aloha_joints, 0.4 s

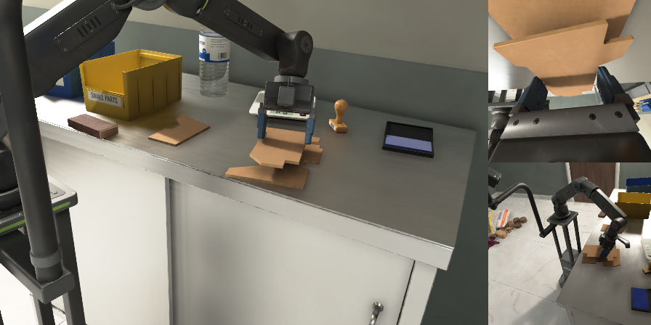R joints 18 51 66 -17 80 -37, 467 -250 53, -35 -18 -92, 42 -91 2, 85. Camera -228 -684 374, 72 55 -43, 63 -78 5
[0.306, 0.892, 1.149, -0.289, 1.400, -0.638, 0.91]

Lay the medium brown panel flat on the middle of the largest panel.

[0.291, 0.900, 1.172, -0.279, 1.379, -0.614, 0.80]
